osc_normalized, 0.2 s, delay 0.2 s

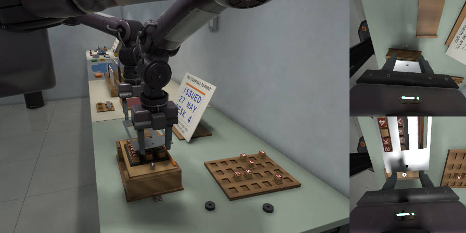R 326 -178 882, 5 10 -99, 91 -40 0, 60. L 420 39 885, -5 -9 -99, 91 -40 -1, 60. Base. Camera -52 -665 1203, 63 69 -36, 73 -68 -1

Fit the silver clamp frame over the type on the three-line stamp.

[-0.049, -0.058, -0.019, 0.000, 0.000, 0.000, -0.09, -0.047, -0.059, -0.023, 0.000, 0.000, 0.000, -0.09, 0.000, 0.000, 0.000]
